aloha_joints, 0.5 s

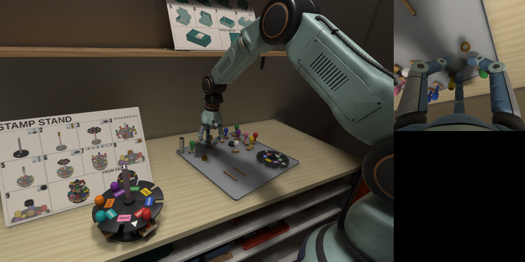R joints 10 42 84 2 47 -37, 576 -103 93, 4 0 -100, 90 44 4, 36, tips 0 -26 146, 22 13 146, -22 13 146. Torso joints 308. Base. Camera 21 451 493, 69 -60 -41, -65 -76 3
[0.178, 0.735, 1.458, 0.030, 0.814, -0.651, 0.25, 0.000, -0.026, 0.146, 0.022, 0.013, 0.146, -0.022, 0.013, 0.146, 0.308, 0.000, 0.000, 0.000]

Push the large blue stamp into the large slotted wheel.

[0.339, 0.968, 0.964, 0.042, 1.063, -0.654, 0.25, 0.000, -0.026, 0.146, 0.022, 0.013, 0.146, -0.023, 0.013, 0.146, 0.308, 0.000, 0.000, 0.000]
